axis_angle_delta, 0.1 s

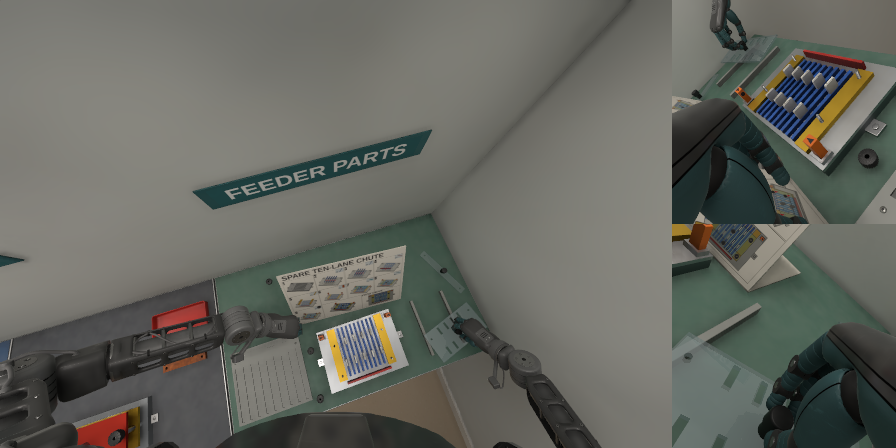R 159 -448 60, 0 0 -100, 86 51 -1, 14, tips 15 33 124, 25 62 126, 6 60 125, -10 40 61. L 172 151 140, 1 0 -100, 5 100 0, 18, tips 15 -24 124, 15 -70 126, 7 -44 74, -10 -40 66. Base. Head 0 69. Camera 216 0 992, 36 0 -93, 0 -100 0

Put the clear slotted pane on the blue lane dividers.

right position: 0.0 0.0 3.2; gripper: 0.0; thumb: 0.2 1.3 -0.4; index: -0.2 -0.9 -0.3; middle: 0.0 -0.4 -0.2; ring: 0.0 0.0 -0.2
left position: 0.0 0.0 0.0; gripper: 1.8; thumb: 0.0 0.0 0.0; index: 0.0 -0.1 0.0; middle: 0.0 0.0 0.0; ring: 0.0 -0.1 0.0
base: 0.0 0.0 0.0
head: 0.1 -0.2
